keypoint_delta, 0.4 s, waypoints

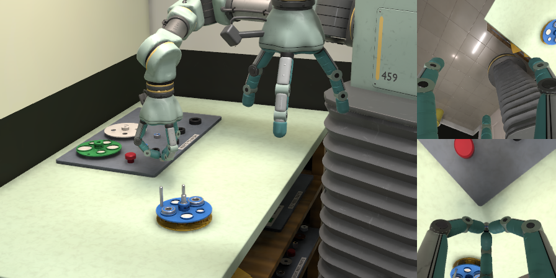R -110 577 1455, 0 100 1, 100 0 -1, 8, tips 0 -12 133, 10 6 132, -11 6 132. L 115 308 962, 0 100 0, -70 0 72, 142, tips 0 82 147, 71 -41 147, -71 -41 147. Base. Camera 1430, 0 34 94, 100 1 0

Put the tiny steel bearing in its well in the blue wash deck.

R570470331509499494491499503t500505497i493496495m507497495 L500500500 B500500500
